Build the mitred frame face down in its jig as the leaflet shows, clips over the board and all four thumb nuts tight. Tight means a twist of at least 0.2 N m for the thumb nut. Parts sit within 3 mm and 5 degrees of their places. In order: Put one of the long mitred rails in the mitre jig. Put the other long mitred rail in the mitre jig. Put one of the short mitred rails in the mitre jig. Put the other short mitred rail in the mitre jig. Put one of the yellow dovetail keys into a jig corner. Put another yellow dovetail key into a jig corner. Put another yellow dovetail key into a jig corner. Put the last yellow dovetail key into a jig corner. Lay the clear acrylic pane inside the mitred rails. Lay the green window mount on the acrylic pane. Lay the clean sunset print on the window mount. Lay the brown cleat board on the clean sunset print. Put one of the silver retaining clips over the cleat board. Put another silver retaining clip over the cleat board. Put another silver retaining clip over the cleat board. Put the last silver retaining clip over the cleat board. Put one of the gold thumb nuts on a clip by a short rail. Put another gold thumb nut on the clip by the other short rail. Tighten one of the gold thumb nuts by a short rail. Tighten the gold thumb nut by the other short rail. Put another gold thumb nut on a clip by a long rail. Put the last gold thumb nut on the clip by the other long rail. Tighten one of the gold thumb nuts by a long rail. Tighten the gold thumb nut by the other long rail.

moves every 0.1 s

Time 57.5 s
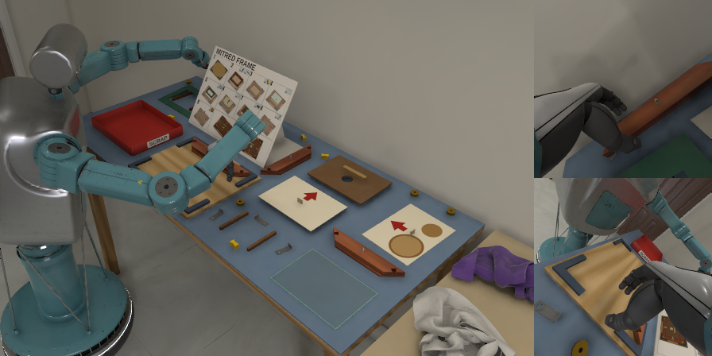C536 R467724568500600500422500563054t515512624i521581626m504581625e440700512 L454734738510599498429506430057t515489625i521417626m504417625e360689708

L516508487
L520510482
L519509482t500498500i500503500m500503500
L517508484t500496500i500505500m500505500
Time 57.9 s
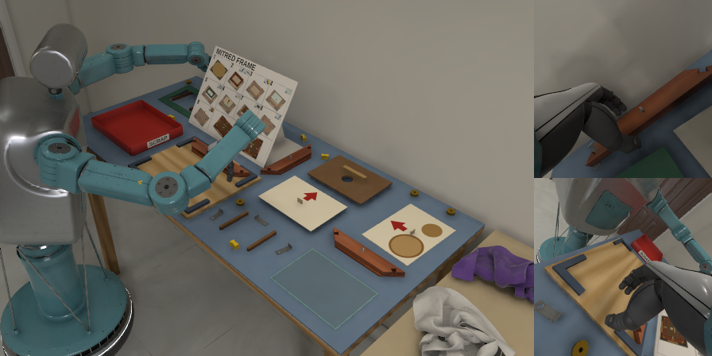C536 R467724568500600500422500563054t515512624i521581626m504581625e440700512 L461738731510599498429505430056t515489625i521418626m504417625e366691704

L514506487t500496500
L508503492t500496500i500504500m500505500
Lt500499500i500502500m500501500
Lt500490499i500507499m500503499
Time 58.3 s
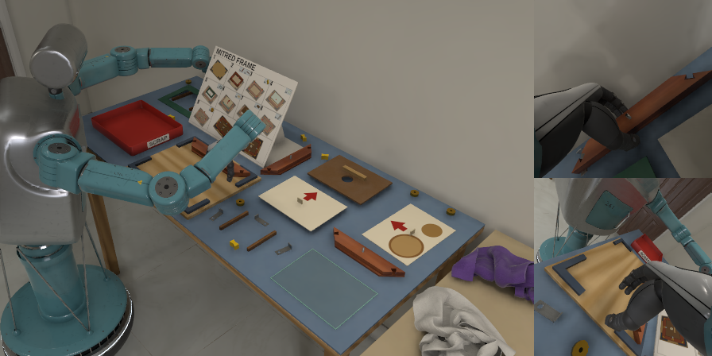C536 R467724568500600500422500563054t515512624i521581626m504581625e440700512 L465739728510599498429506430047t515485625i521423626m505423625e370691701

L500500500499500500500t500496500i500504500m500504500
Lt500496500i501500500m500505500
Lt500502500i500497500m500504500
Lt500501500i500498500m500505500
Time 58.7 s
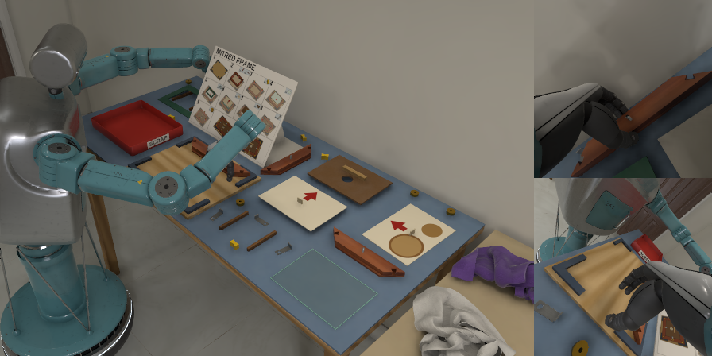C536 R467724568500600500422500563054t515512624i521581626m504581625e440700512 L465739728510599497429505430040t515480625i521425625m505427625e370691701

Lt500493499i500506500m500502500
Lt501482497i500513498m500504499
Lt502473493i499518496m500507497
Lm500508497
